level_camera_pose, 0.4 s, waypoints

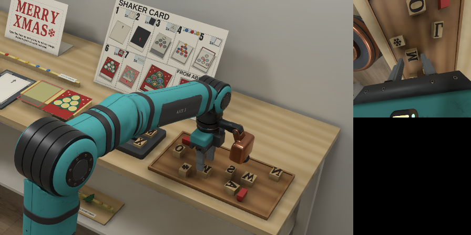R 124 1066 1242, 0 100 0, 54 0 84, 45. Camera 1923, 2 59 80, 100 -4 0
R531766561500600500554500584045

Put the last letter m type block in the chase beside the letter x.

R531771561
